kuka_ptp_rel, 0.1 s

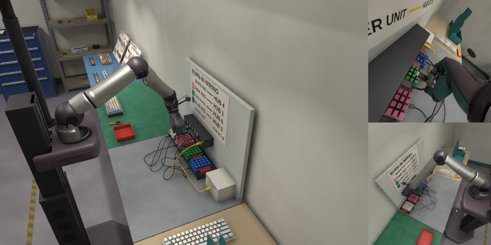R joints -5 65 24 76 117 -72 -31, 595 72 965, 6 -1 -100, -4 -100 0, 0, tips 18 36 107, 19 50 108, 7 45 63, -10 43 55, -22 42 50. Torso joints 855. Base. Camera 150 -1076 1838, 31 78 -54, 92 -38 -2

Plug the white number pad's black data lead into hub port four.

PTP_REL {A1 0.08, A2 0.30, A3 0.13, A4 -0.75, A5 0.02, A6 -0.08, A7 -0.88}
